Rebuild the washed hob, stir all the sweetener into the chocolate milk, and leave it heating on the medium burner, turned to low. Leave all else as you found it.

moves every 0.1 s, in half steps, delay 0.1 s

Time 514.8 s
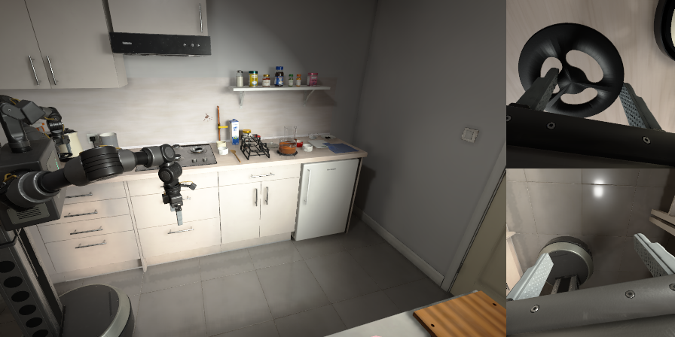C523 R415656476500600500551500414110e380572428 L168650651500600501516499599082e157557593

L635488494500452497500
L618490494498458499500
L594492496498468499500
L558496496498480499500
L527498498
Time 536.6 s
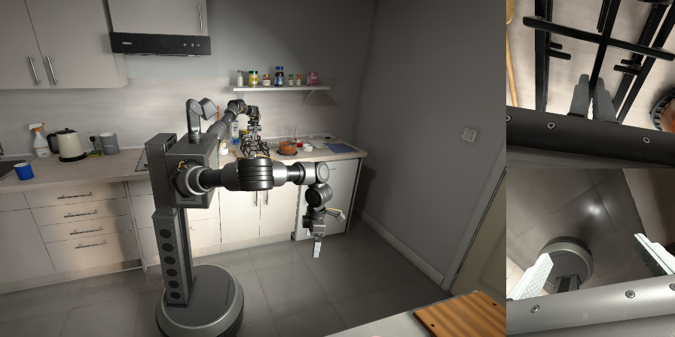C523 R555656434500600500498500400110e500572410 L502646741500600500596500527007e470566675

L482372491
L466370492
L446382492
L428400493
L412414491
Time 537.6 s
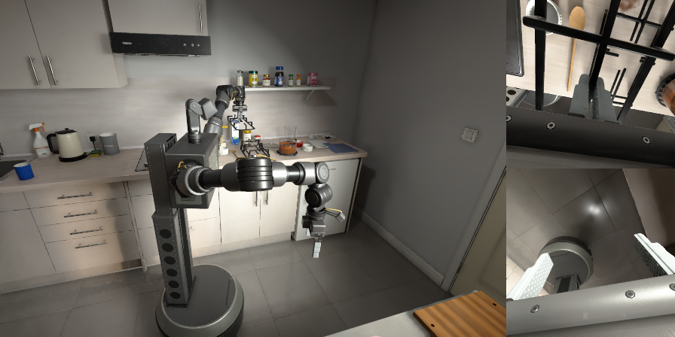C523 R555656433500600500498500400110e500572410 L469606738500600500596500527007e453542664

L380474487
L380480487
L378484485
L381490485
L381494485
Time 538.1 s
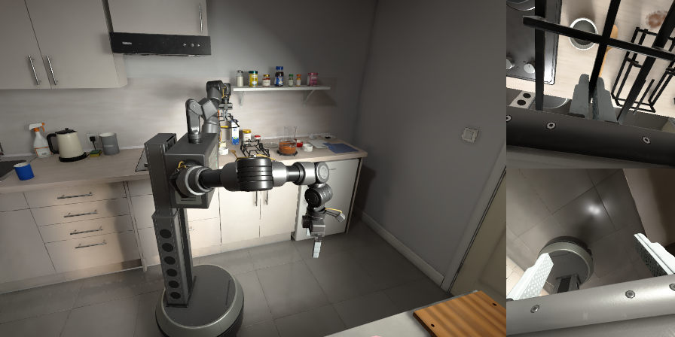C523 R555656433500600500498500400110e500572410 L441602735500600500596500527007e437536660

L381498485
L380500487
L378504485
L380508487
L381512485
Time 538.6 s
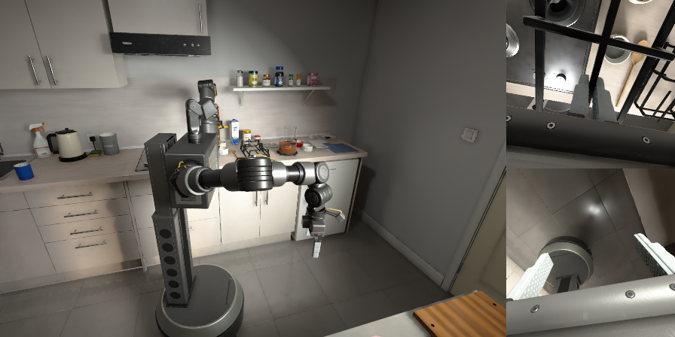C523 R555656433500600500498500400110e500572410 L412605732501600500596499527007e423535657

L382514486
L385518486
L385524486
L387528487
L387534487
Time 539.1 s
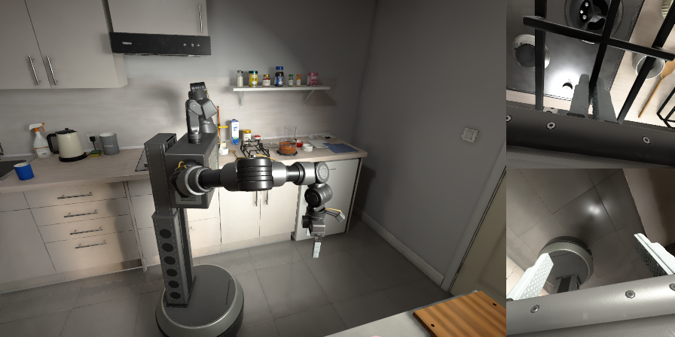C523 R555656433500600500498500400110e500572410 L384611729501600500596499527007e410539658

L390538487
L394544487
L398550488
L406560489
L414568490
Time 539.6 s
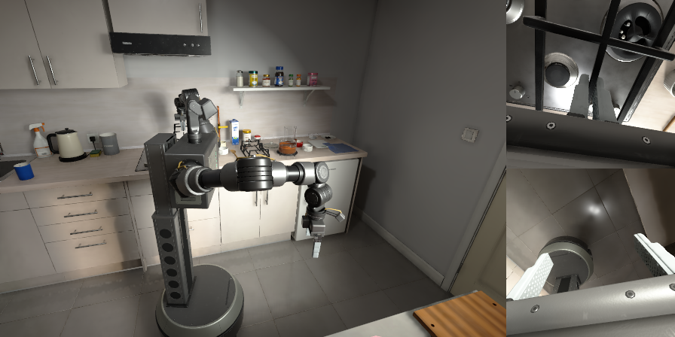C523 R555656433500600500498500400110e500572410 L357624727501600500596499527007e396549661

L424578490
L436588492
L455592493
L471590495
L486572495
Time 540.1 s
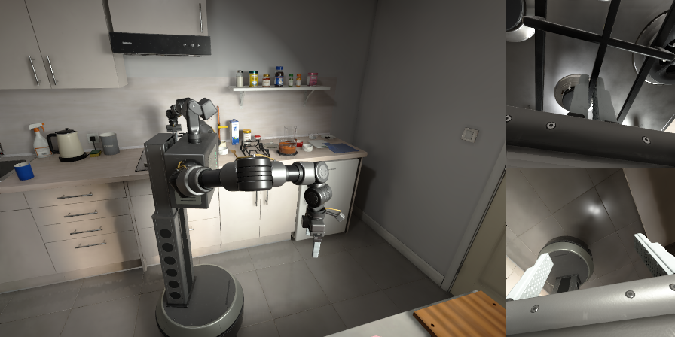C523 R555656433500600500498500400110e500572410 L341647725501600500596499528007e384564665

L495544496
L500516497
hold
hold
hold
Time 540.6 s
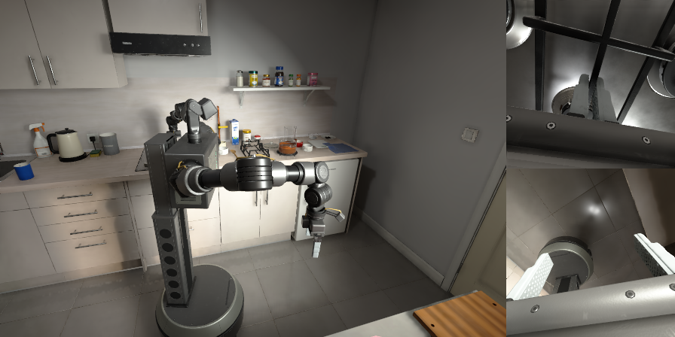C523 R555656433500600500498500400110e500572410 L340657725500600500596500528007e381571667

hold
hold
hold
L502488494
hold
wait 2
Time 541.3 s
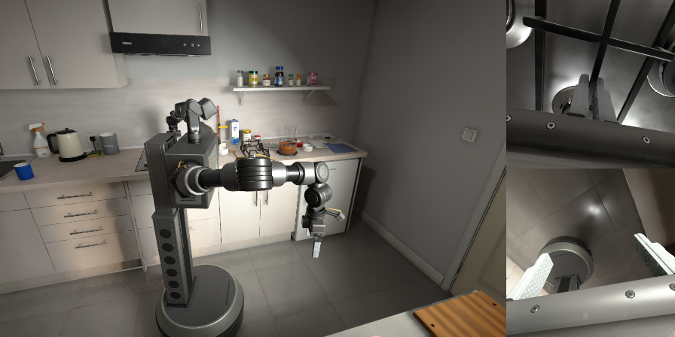C523 R555656433500600500498500400110e500572410 L340657725500600500596500528007e381570666

hold
L500510500
L499530502500502500500
L500540503
L500532503
L500522500
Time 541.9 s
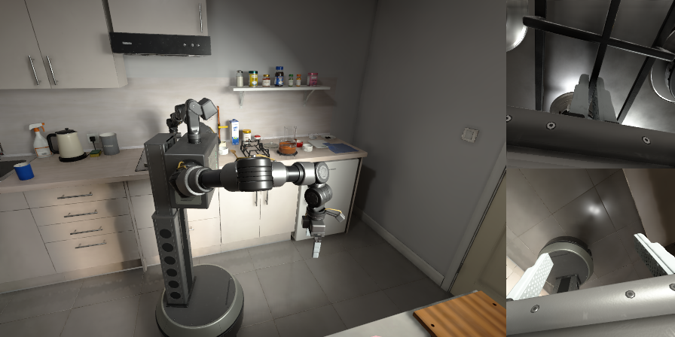C523 R555656433500600500498500400110e500572410 L340662725500600500596500527007e380575668

L500514497e490522503
L501508496e492518501
L502506497e494512501
Le500504503
hold
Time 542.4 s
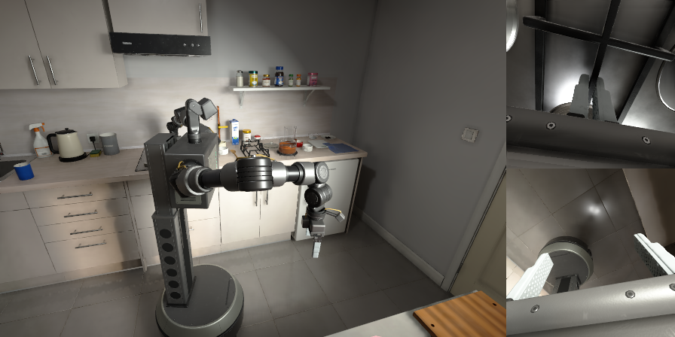C523 R555656433500600500498500400110e500572410 L340669726500600500596500527007e379580669

hold
L501496498
hold
hold
L501500498
hold
hold
L501502498
hold
hold
L500492500
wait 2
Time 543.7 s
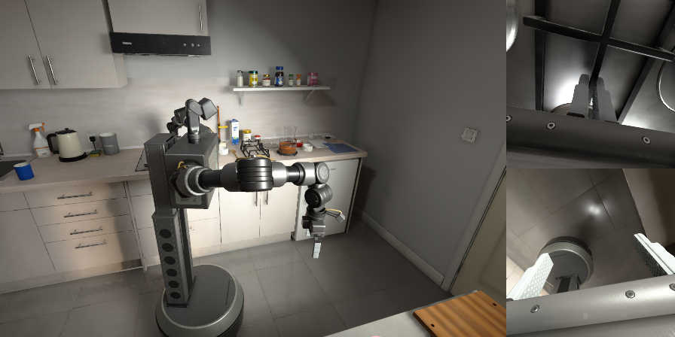C523 R555656433500600500498500400110e500572410 L340669726500600500596500527007e379580669

hold
L501490498
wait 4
L500500497500500500519
L501504496
L501506496
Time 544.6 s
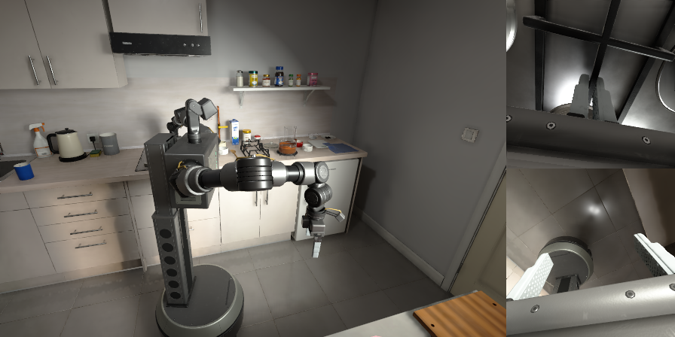C523 R555656433500600500498500400110e500572410 L340669726500600500596500527007e379580669

hold
hold
hold
hold
hold
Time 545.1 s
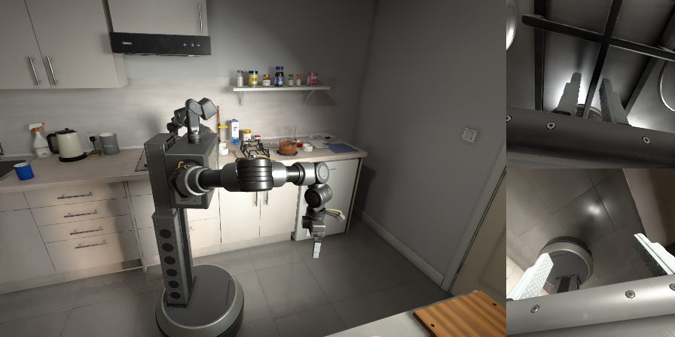C523 R555656433500600500498500400110e500572410 L340670726500600500596500527026e379581669

L501486498
L500460500
L512434504500504500514
L534422511500510500500
L567428524500520500500
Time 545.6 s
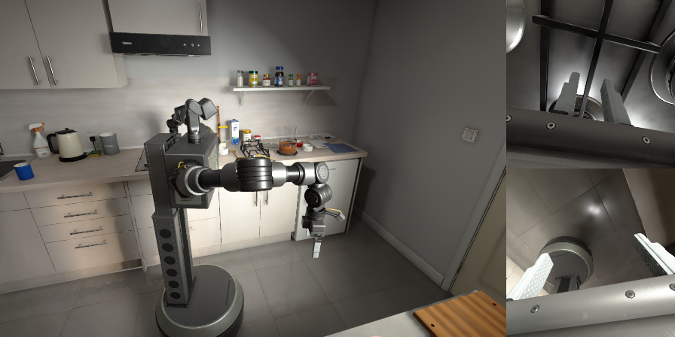C523 R555656433500600500498500400110e500572410 L341661726500600500597500525037e380577668

L599442535500528500500
L623462543500534500500
L633474546500538500500
L633480546500538500500
L634480542501538498500
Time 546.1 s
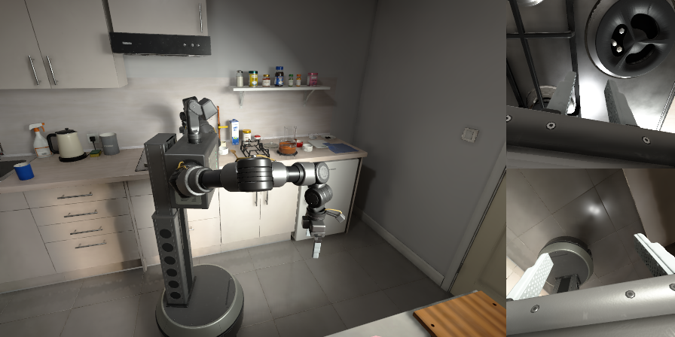C523 R555656433500600500498500400110e500572410 L368650735499600500600501499040e393563670

L635482537500538497500
L636484536500540497500
L636486533498540499500
L637488528500538500500
L637488524500538500500
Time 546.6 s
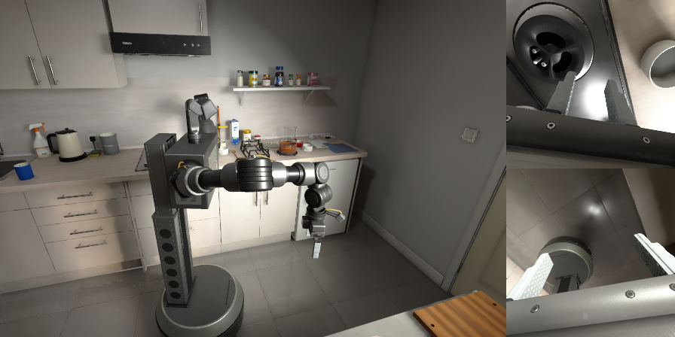C523 R555656433500600500498500400110e500572410 L401646745500600500594500467040e412559675

L640488521501540498500
L639488515501540498500
L640488511501538498500
L638488507500538500500
L639490502498538499500
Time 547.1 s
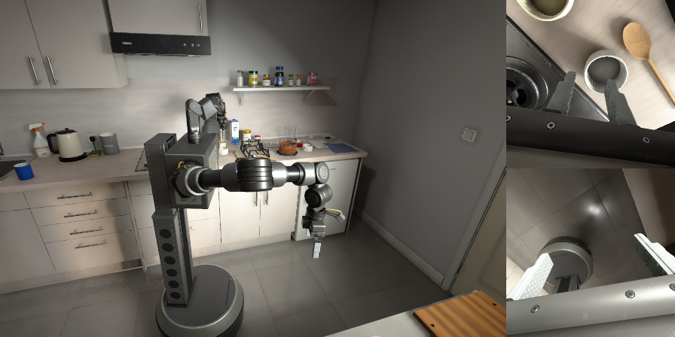C523 R555656433500600500498500400110e500572410 L435643749499600501578501438040e431557678

L640492498500538497500
L639492495500538497500
L639490492501538498500
L638492490500538500500
L640492488500538500500
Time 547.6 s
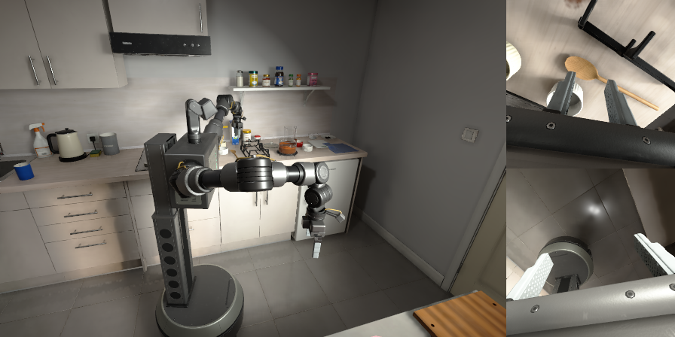C523 R555656433500600500498500400110e500572410 L469641748500600500554500416040e450559677

L639492485501538498500
L622494487501534498500
L597494488500526497500
L558496494498516499500
L527496498
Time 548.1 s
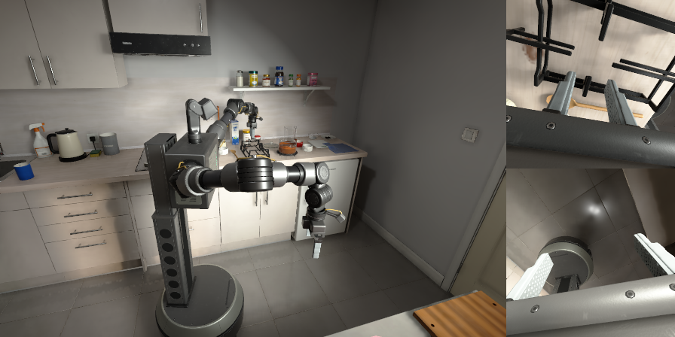C523 R555656433500600500498500400110e500572410 L499640745500600500529500404040e468565676

L506498499501502498500
hold
hold
L498520503
L497542508
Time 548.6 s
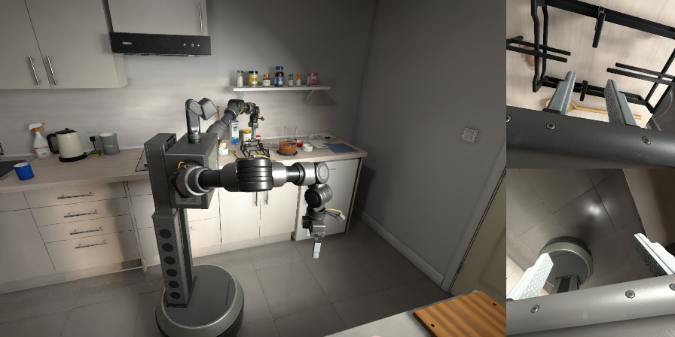C523 R555656433500600500498500400110e500572410 L500639745500600501527501404040e470566675

L496554509
L497548508
L499542502
L498536499
L498532499
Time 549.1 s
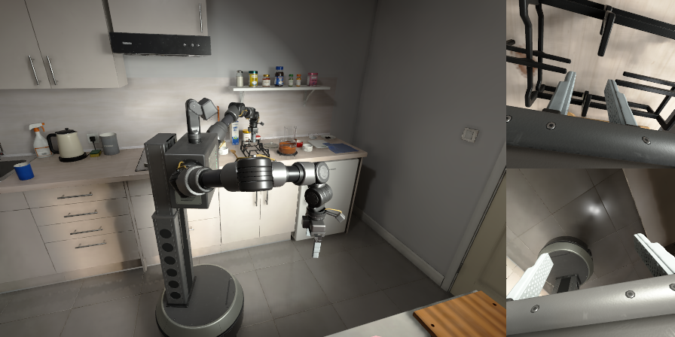C523 R555656433500600500498500400110e500572410 L500650746500600500527500404040e470572678

L500528500
hold
L500506500
hold
hold
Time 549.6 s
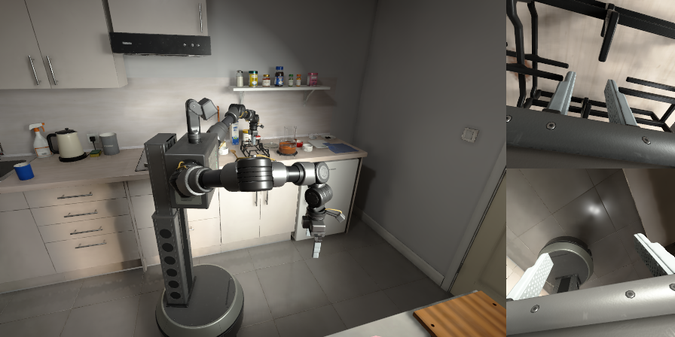C523 R555656433500600500498500400110e500572410 L500656746500600500527500404040e470574679

hold
L499502502
L499504504
hold
hold
hold
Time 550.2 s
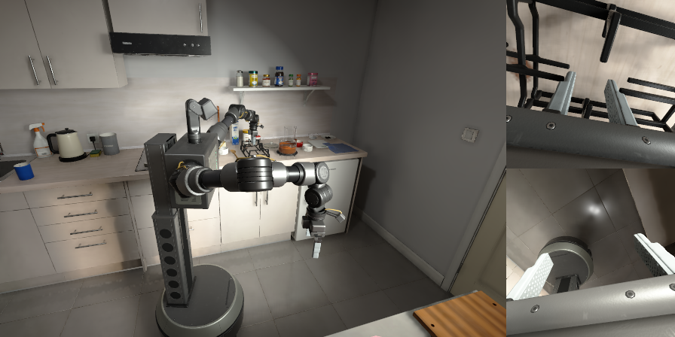C523 R555656433500600500498500400110e500572410 L500656747500600501527501404040e470575679

L500500497500500500536
L500502500
L500502500
hold
hold
hold
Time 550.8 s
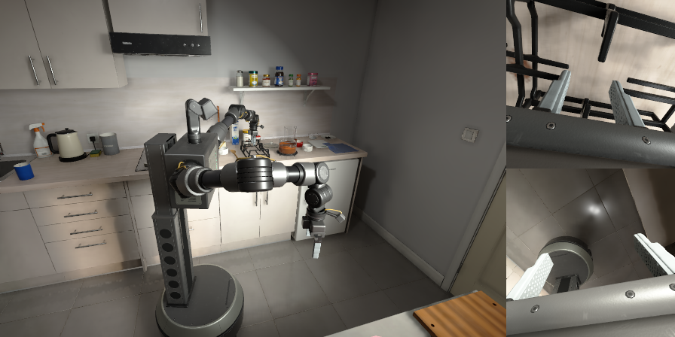C523 R555656433500600500498500400110e500572410 L500656747500600500527500404053e470575679

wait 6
L500486500
L500468500
L501440498
L498422493500502500500
L490424490500506500500
L477442490498514499500
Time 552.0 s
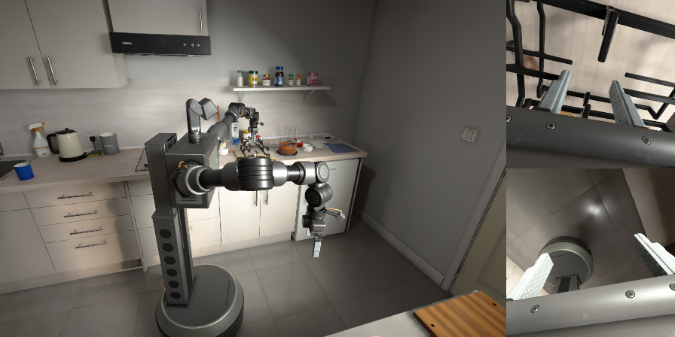C523 R555656434500600500498500400110e500572410 L500649747500600501527501404053e470571677

L456462489498528499500
L432476486498542499500
L416484482500550500500
L416484479498552499500
L432486481497542500500
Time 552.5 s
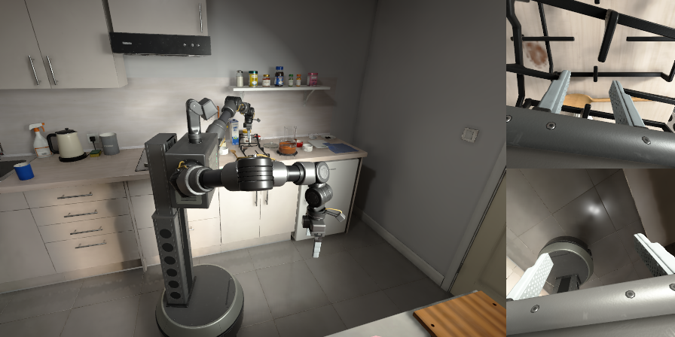C523 R555656433500600500498500400110e500572410 L490641745500600501505501400053e463560674

L455490486497528500500
L478494493499512502500
L492494497
hold
hold
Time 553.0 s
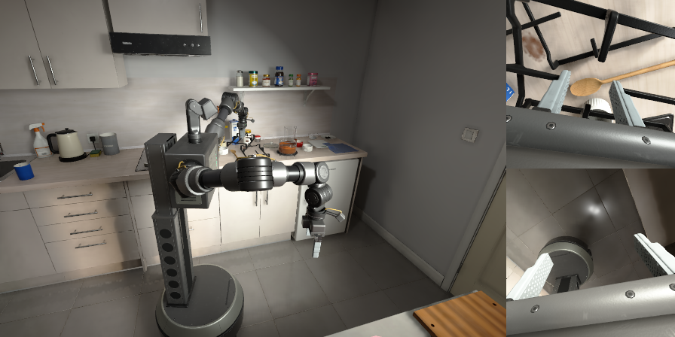C523 R555656433500600500498500400110e500572410 L478641742500600501477501403053e459555672

hold
hold
B499500501
B493500507
B482500517
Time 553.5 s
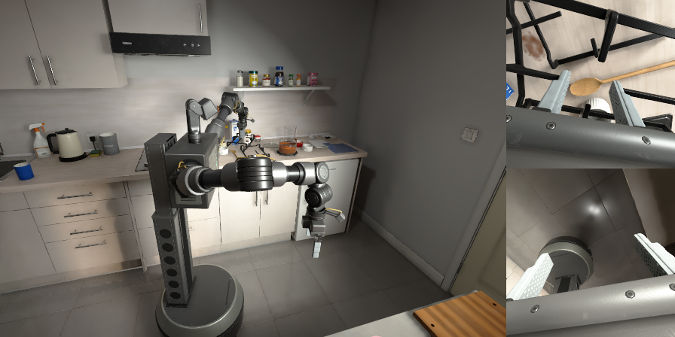C523 R555656433500600500498500400110e500572410 L478641742500600501478501403053e459555673

B469499530
R490494500 L483490500 B458498541
R490492503 B448498551
B440497556
B436496561
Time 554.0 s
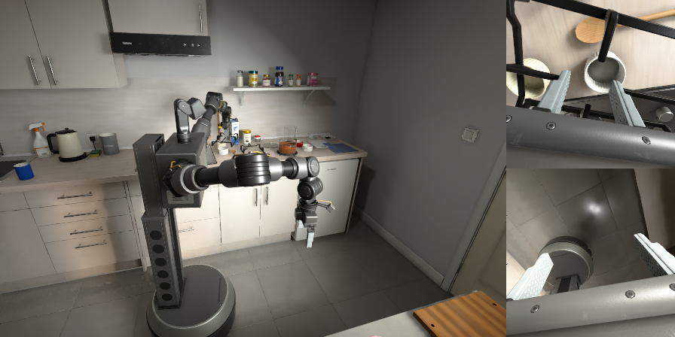C523 R549656450500600500510500400110e497572420 L436641748500600501489501401053e426555676

R501502496 L498490493 B432496565
B431496565
L496490495 B434496562
B438496560
B444497553
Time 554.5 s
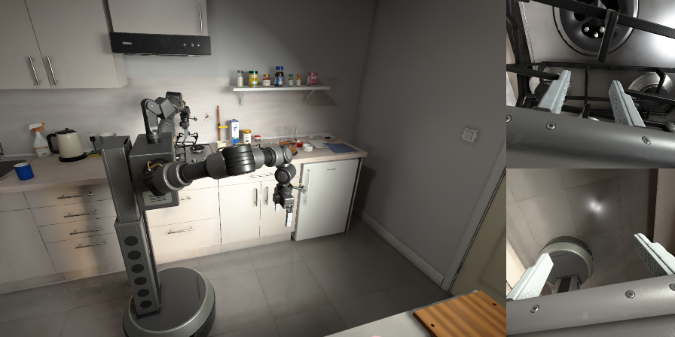C523 R532656477500600500530500405110e486572439 L360641745500600501510501400053e358555671

R504504495 B453498543
R505506494 L509490494 B464499533
R506506495 L511490496 B476499523
R508506496 B488499512
R508506496 L513492500
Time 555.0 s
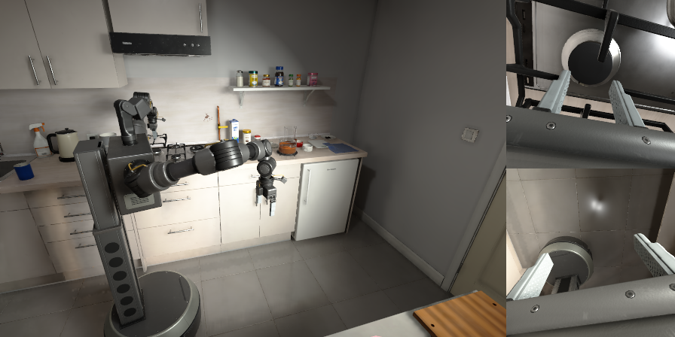C523 R513655495500600500546500411110e477572449 L298641729500600501527501404053e316555660

R505504496
hold
hold
hold
hold
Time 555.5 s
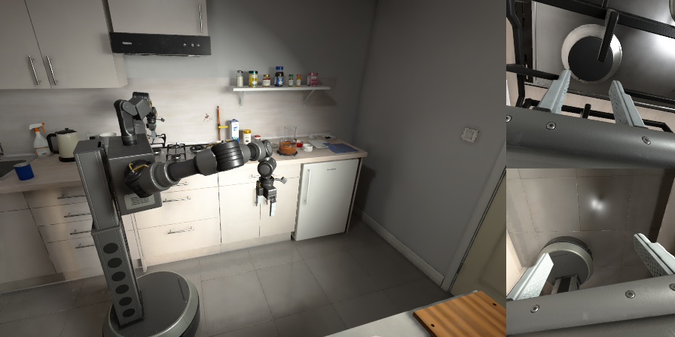C523 R514656495500600500546500411110e476572449 L298641729500600501527501404053e315555659

hold
hold
hold
hold
L500498497500500500500 B500500500
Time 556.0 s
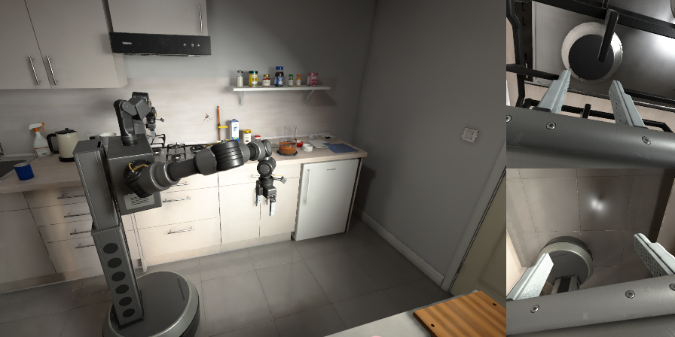C523 R514656496500600500546500411110e476572449 L297641729500600501527501404053e314555659

hold
hold
L501492496
L498500493
L496512492498500499500
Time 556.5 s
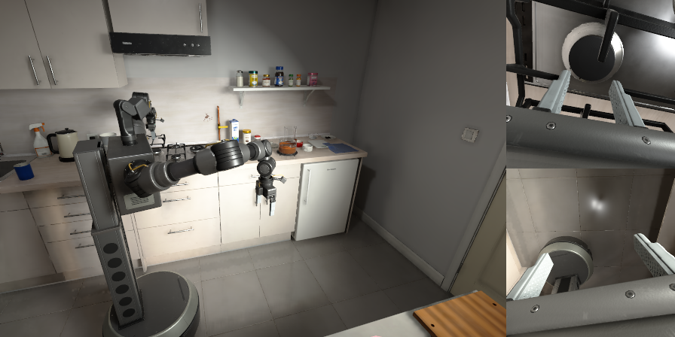C523 R514656496500600500546500411110e476572449 L297642729500600501527501404053e314555659

L496534492
L498546496
L501546496
L501532496
L501512496
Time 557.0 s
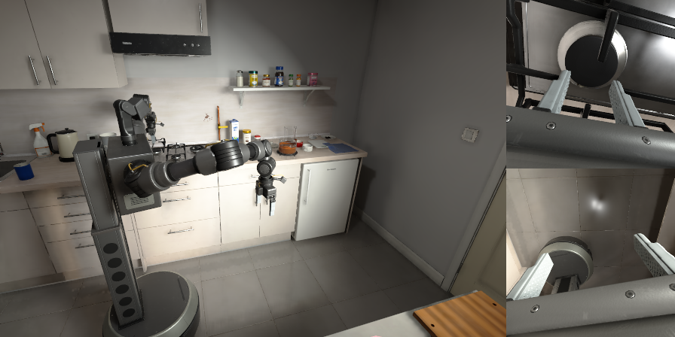C523 R514656496500600500546500411110e476572449 L296651729500600501527501404053e314559662

hold
hold
hold
hold
hold
hold
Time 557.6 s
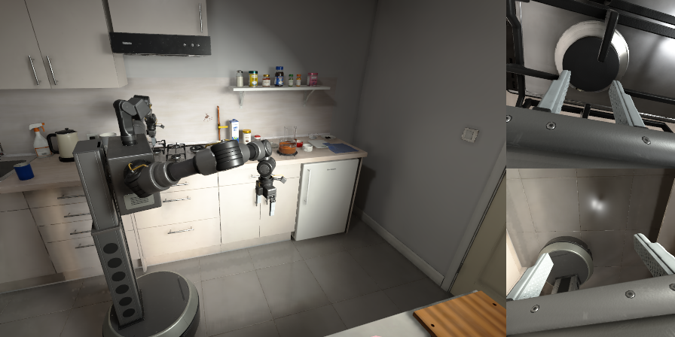C523 R514656496500600500546500411110e476572449 L296654728500600501527501404053e314560663

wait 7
L502510497
L502528497
L502540497
L501532498
L501522498
